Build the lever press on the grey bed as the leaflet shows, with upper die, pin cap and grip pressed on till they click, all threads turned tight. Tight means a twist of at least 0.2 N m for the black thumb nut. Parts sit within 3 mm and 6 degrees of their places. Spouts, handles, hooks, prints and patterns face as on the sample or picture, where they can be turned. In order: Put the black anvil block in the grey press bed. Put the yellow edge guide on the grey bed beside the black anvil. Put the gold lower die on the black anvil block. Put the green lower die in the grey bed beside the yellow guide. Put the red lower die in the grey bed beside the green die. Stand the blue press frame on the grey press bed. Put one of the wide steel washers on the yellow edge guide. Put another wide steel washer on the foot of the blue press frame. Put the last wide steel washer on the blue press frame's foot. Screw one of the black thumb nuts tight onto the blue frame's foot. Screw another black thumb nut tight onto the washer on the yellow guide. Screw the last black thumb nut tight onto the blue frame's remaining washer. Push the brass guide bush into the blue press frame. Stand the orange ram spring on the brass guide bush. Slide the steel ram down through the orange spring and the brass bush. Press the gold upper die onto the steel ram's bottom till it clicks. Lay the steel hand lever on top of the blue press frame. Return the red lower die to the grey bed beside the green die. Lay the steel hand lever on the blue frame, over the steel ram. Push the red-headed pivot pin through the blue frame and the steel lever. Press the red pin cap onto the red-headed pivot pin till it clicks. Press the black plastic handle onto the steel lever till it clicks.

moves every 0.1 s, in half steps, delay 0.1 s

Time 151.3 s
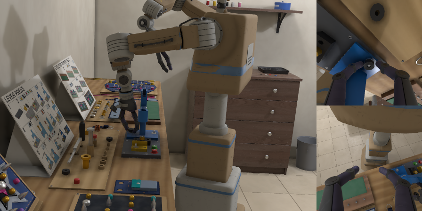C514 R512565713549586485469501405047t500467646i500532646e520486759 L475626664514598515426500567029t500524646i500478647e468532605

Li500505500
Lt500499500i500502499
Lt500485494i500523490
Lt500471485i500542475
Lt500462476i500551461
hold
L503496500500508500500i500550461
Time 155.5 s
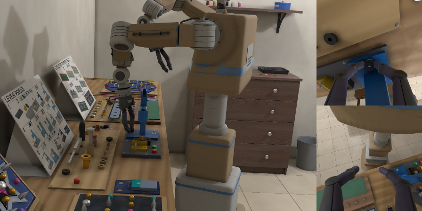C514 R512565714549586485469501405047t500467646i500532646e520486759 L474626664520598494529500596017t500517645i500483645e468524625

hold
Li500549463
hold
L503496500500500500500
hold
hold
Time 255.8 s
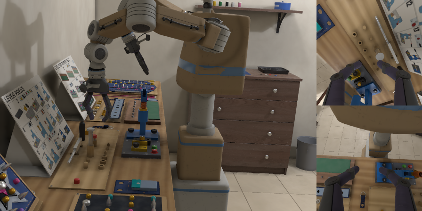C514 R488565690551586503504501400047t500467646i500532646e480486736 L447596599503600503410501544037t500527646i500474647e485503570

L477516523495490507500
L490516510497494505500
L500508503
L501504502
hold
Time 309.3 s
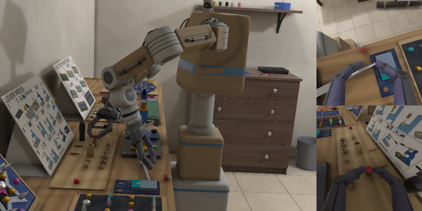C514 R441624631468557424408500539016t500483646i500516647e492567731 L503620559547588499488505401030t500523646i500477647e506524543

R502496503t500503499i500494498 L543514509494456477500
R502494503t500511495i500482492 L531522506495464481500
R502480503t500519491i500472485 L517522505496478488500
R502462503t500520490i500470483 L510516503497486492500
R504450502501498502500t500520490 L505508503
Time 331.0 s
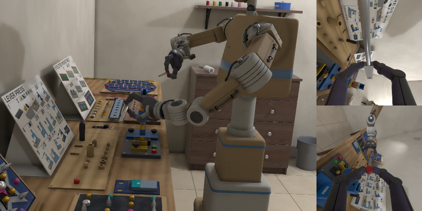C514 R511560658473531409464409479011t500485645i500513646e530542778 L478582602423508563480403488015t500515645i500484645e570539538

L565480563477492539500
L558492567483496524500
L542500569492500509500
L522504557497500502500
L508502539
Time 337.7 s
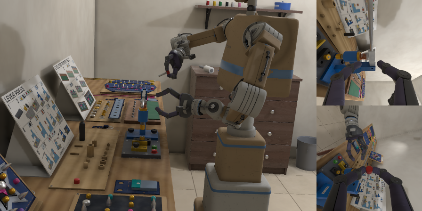C514 R511560658473531409464409479011t500485645i500513646e530542778 L505587628411505546495400503037t500527646i500473647e571560548

L507562418476476473500e514480482
L492558399470476465500e505454468
L485548387462476458500e502430458
L482542384453478453500
L484532386444480455500
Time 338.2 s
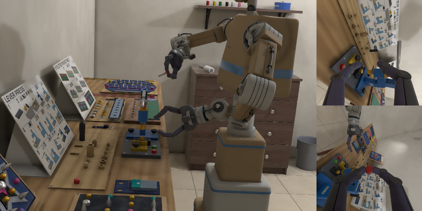C514 R511560658473531409464409479011t500485645i500513646e530542778 L504604600413545518461412528037t500527646i500473647e576548540

L486526392439484459500
L490520401440484463500
L494514418446486471500
L497514431450488476500
L497512444457488481500
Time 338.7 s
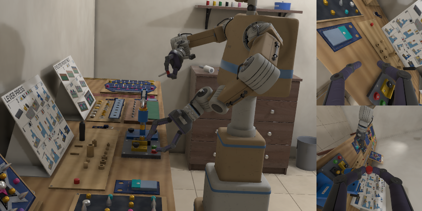C514 R511560658473531409464409479011t500485645i500513646e530542778 L501610575429568480435448555037t500527646i500473647e573537536

L498512453462490484500
L501512456468490485500e490568526
L502514450468490485500e503594539
L499518422460482481500e510612551
L498528400452478474500
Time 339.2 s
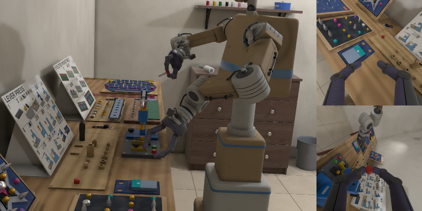C514 R511560658473531409464409479011t500485645i500513646e530542778 L499613560441565452424476560037t500527646i500473647e571553543

L499530404457480475500
L497526416468486482500
L498516436483492491500
L500508454
L504504479
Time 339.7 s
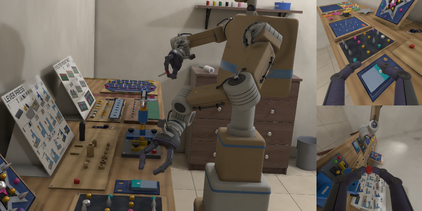C514 R511560658473531409464409479011t500485645i500513646e530542778 L498618539456558432416500554037t500527646i500473647e565551545

L505500493500500500500
hold
hold
hold
L501496502 B501505494
B505515480
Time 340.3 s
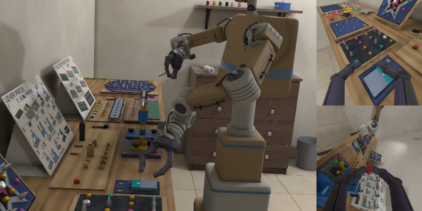C514 R511560658473531409464409479011t500485645i500513646e530542778 L499619538456558432416500554037t500527646i500473647e565550545

B509528462
B514539446
B517547435
B518550431
B517550432
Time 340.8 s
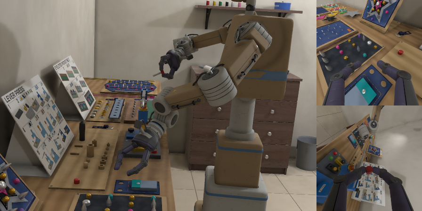C514 R503560655458531415461409486011t500485645i500513646e544542769 L470619539445558440426500568037t500527646i500473647e532550533

B515544440
B512535452
B508524467
hold
hold
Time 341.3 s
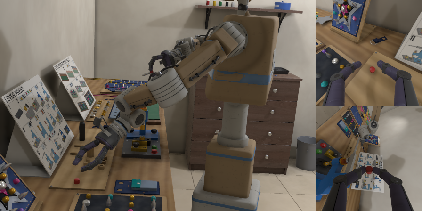C514 R495560653445531423459409492011t500485645i500513646e553542761 L443619544436558450439500579037t500527646i500473647e508550529

hold
L504494502
hold
hold
hold
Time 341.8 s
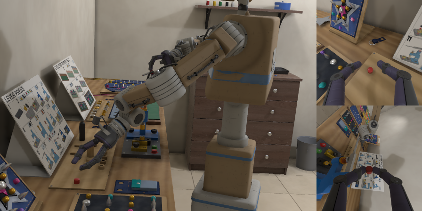C514 R495560653444531423459409493011t500485645i500513646e553542761 L443619545435558450439500579037t500527646i500473647e508550529

hold
hold
hold
R504500502 Lt500499500i500502499
R514512504501500502500 L498500501498500504500t500495500i500505499
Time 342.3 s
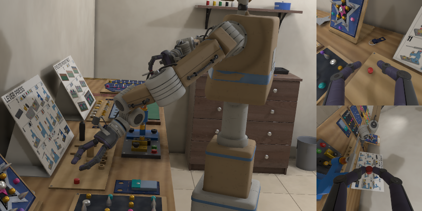C514 R495560653444531423459409492011t500485645i500513646e553542761 L443619545435558450439500579037t500527646i500473647e508550529

R525530509503498508500 L496502498496500508500i500505500
R542556515507492522500 L498508501t500497499i500506499
R556574519513486536500 L507514505t500486495i500522492
R562580520516484543500 L506516508502500496500t500494499i500508498
R552570518516486543500 L504512505503502495500t500488496i500516494
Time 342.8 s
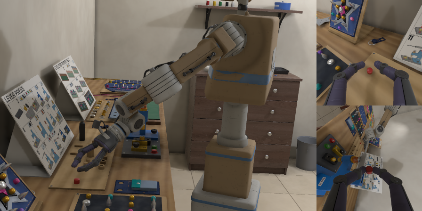C514 R504572656444527421476404484011t500485645i500513646e564552763 L443622545434555449439499579012t500516643i500487643e505548530

R531556514513490533500 L501506502t500508503i500488504
R510540510509494521500 L500500500i500488504
R494522505506496513500
R487508503
R488500501502498503500
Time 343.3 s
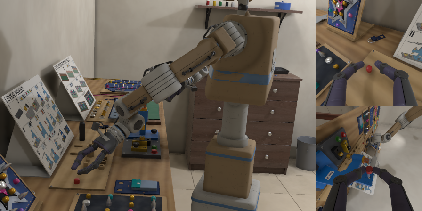C514 R508584659445521420499403475011t500485645i500513646e575560764 L442623545434557451440499580026t500522646i500480646e504548531

hold
R500496500501500502500
hold
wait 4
R500498500
R496496498498498501500
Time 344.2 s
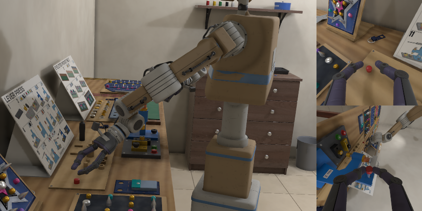C514 R506584659445522420500403474011t500485645i500513646e574560763 L442623545434557451440499580027t500522646i500479647e504548531

R493496498
R493496498501498502500
R492498499501498502500
R492498499e486492498
R493498501
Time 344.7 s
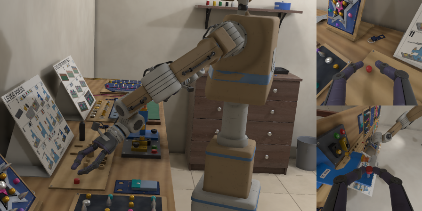C514 R504584658446521419502403474011t500485645i500513646e571559762 L442623545434557451440499580027t500522646i500479647e504548531

R491496502
R491498502
R490498500
R490498500
R493496501
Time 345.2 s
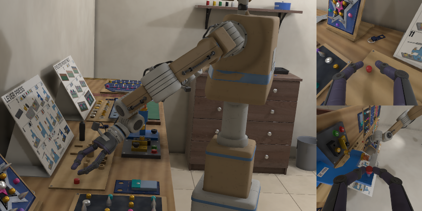C514 R501584658446521419502403474011t500485645i500513646e569559762 L442623545434557451440499580027t500522646i500479647e504548531

R493496501
R491498502
R491498502
R491496502
R491496502
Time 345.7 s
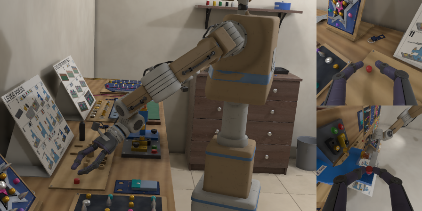C514 R498584658446521418502403474011t500485645i500513646e568558761 L442623545434557451440499580027t500522646i500479647e504548531

R491498502
R491498502
R491498502
R493498501
R493498501
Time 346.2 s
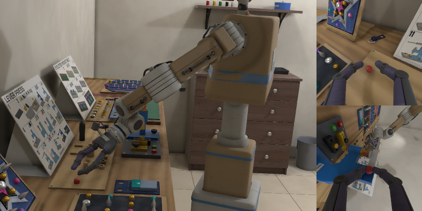C514 R495584658446521419502403474011t500485645i500513646e566558760 L442623545434557451440499580027t500522646i500479647e504548531

hold
hold
hold
Rt500510497i500483493
R504498502t500501500i500499500
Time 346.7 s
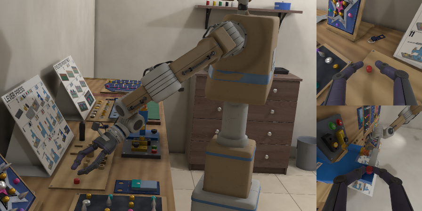C514 R494584658446521419502403474011t500485645i500513646e565558760 L442623545434557451440499580027t500522646i500479647e504548531

R507498502t500498500i500502500
Rt500496500i500504500
R510496500t500495499i500506499
R516496500t500494500i500506500
R523498500t500497500i500504500
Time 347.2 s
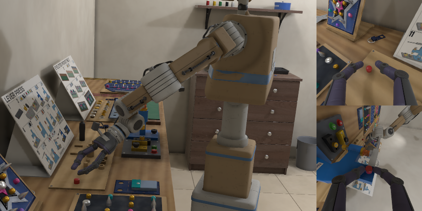C514 R495584658446521419502403474020t500481646i500517646e566558760 L442623545434557451440499580027t500522646i500479647e504548531

R526500500
R520500500
R510498503
hold
hold
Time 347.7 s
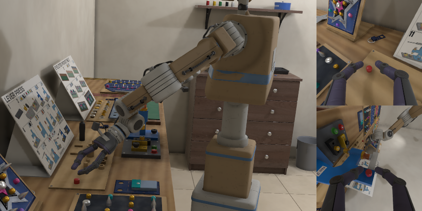C514 R499584658446521419502403474026t500478646i500521646e568559761 L442623545434557451440499580027t500522646i500479647e504548531

Rt500504500i500496500
hold
Rt500504500
Rt500504500i500496500
Rt500504500i500496500
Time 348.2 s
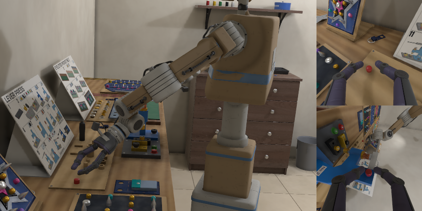C514 R499584658446521419502403474018t500483646i500517646e568559761 L442623545434557451440499580027t500522646i500479647e504548531

Rt500504500i500496500
Rt500504500i500496500
Rt500504500i500496500
Rt500504500i500496500
Rt500504500i500496500
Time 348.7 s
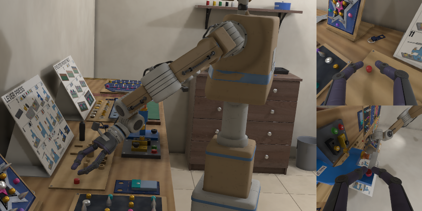C514 R499584658446521419502403474006t500489646i500511646e568559761 L442623545434557451440499580027t500522646i500479647e504548531

Rt500504500i500496500
Rt500504500i500496500
Rt500504500i500496500
Rt500500501i500499500
Rt500506498i500491496
R497498500t500513493i500480489
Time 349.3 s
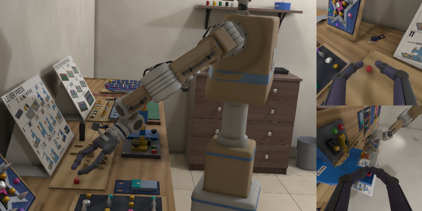C514 R499584658446521419502403474000t500493646i500507647e568559761 L442623545434557451440499580027t500522646i500479647e504548531

R492498499t500520488i500471482
R490498500t500514492i500478488
R494498502t500506497i500489495
R498498501t500512493i500480489
Rt500519489i500471482
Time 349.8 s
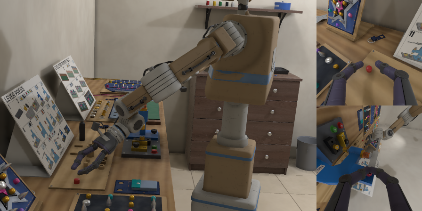C514 R497584657446521418502403474000t500495645i500506646e567559760 L442623545434557451440499580027t500522646i500479647e504548531

hold
hold
L501502502499500498500
L500506500
L500506500
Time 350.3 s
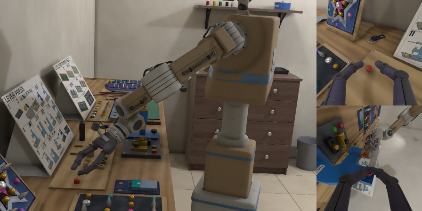C514 R497584657446521418502403474000t500495645i500506646e567559760 L442624545435557451440500580027t500522646i500479647e504548532

hold
Rt500516491i500475485 L503498500
Rt500509495i500484492
Rt500502498i500494497
Rt500499499i500499499
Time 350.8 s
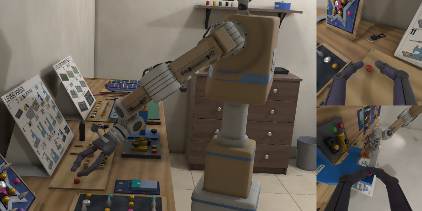C514 R497584657446521418502403474000t500495645i500506646e567559760 L442625545435557450440500580027t500522646i500479647e504548532

Rt500504497i500492496
Rt500513493i500481489
Rt500520490i500472483
hold
R501496502t500495502i500500502
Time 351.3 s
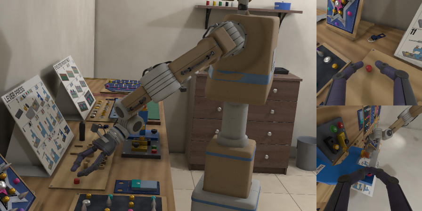C514 R497584658446521419502403474000t500495644i500505645e567559760 L442625545435557450440500580027t500522646i500479647e504548532

Rt500501499i500495498
Rt500510494i500483491
Rt500521489i500473483
L502508499
L502524499
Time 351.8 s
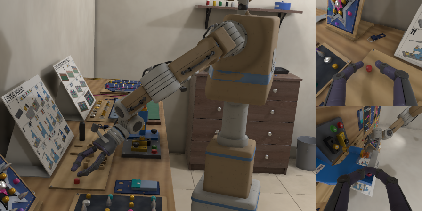C514 R497584658446521419502403474000t500494645i500504645e567559760 L442626545435557450440500580027t500522646i500479647e504548532

L502532499
L503528500
L503516500
hold
hold
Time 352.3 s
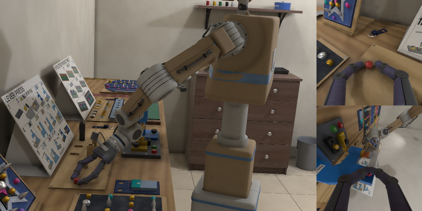C514 R497584658446521419502403474000t500494645i500504645e567559760 L442632545435557450440500580027t500522646i500479647e502549535

Lt500499500i500501500
Lt500495500i500505500
hold
Lt500495500i500505500
Lt500495500i500505500
Lt500495500i500505500
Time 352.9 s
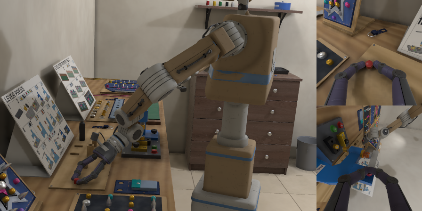C514 R497584658446521419502403474000t500494645i500504645e567559760 L442632545435557450440500580016t500516646i500484647e502549535

Lt500499500i500502500
Lt500494497i500510495
Lt500489494i500519491
Lt500485493i500522489
Lt500486494i500521491
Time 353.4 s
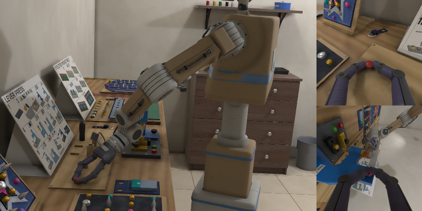C514 R497584658446521419502403474000t500494645i500504645e567559760 L442632545435557450440500580012t500514645i500486646e502549535

L501486502502500499500
L502466503502500496500
L504446515503502488500
L506432531505506481500t500491497i500514495e509514498
L506430543507508477500t500488496i500517493e492518522
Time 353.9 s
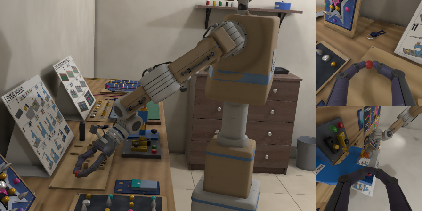C514 R497584658446521419502403474000t500494645i500504645e567559760 L443623548439564454442503581012t500515645i500486646e504549532

L505452552508510481500t500487494i500520491e461484541
L506472536504506486500t500486494e438436544
L506478511500500490500e438418538
L506480498498498491500i500521490e458432531
L507484505498500491500e471454525
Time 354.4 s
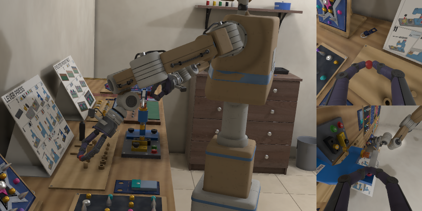C514 R497584658446521418502403474000t500494645i500504645e567559760 L444616555444572459446506584012t500514645i500486646e495540539

L506484513501500492500e479466522
L505484516501500492500t500491496i500514494e482472516
L505484519503502490500t500495498i500509497e486474518
L504484518501502492500e487476516
L505484516501502492500e490480513
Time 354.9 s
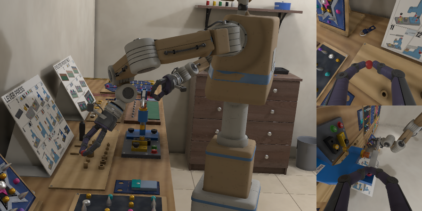C514 R497584658446521419502403474000t500494645i500504645e567559760 L445613559449577460448509585013t500515646i500486646e489530544

L506484518501502492500e490482510
L508484519503504490500e493480513
L510474545508508478500e486456521
L514458583515514460500e478426543
L521448611519522447500t500493497i500511496e479410557
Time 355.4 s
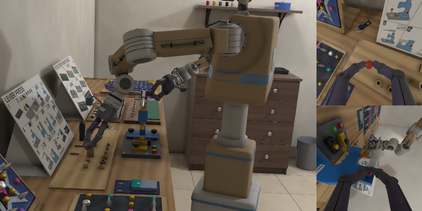C514 R497584658446521419502403474000t500494645i500504645e567559760 L446609566458584466453512588013t500515646i500486646e488524546

L523450617522524444500t500491497i500513495e485416562
L524452621528526442500t500490496i500515494e489432567
L523458622534526443500t500488495i500518492e491462566
L521460621541528445500t500487494i500520491e491486566
L524466621545528447500t500486494i500521490
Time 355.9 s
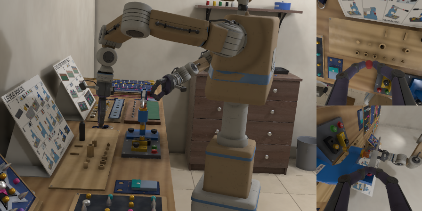C514 R497584658446521418502403474000t500494645i500504645e567559760 L453597600503600496481505598012t500514645i500486646e483506565

L527468621547526450500
L528470620547524453500
L531470620549522456500
L534470621550520463500
L539470617546516468500
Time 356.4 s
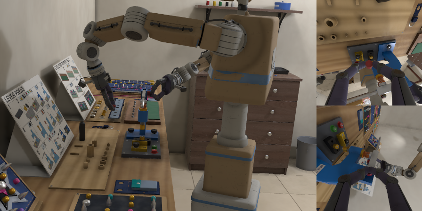C514 R497584658446521418502403474000t500494645i500504645e567559760 L461590631543585530497468595012t500514645i500486646e483512590

L545470612539514472500
L547474592526508482500
L549476576
L541482549
L530490522502498499500e503500508
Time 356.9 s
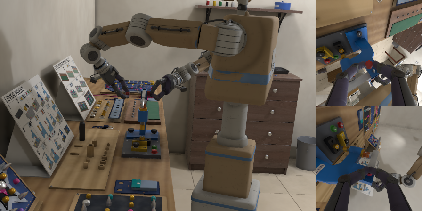C514 R497584658446521419502403474000t500494645i500504645e567559760 L471583654556571541499451587012t500514645i500486646e486515600

L521496507e502506506
L513496500
hold
hold
hold
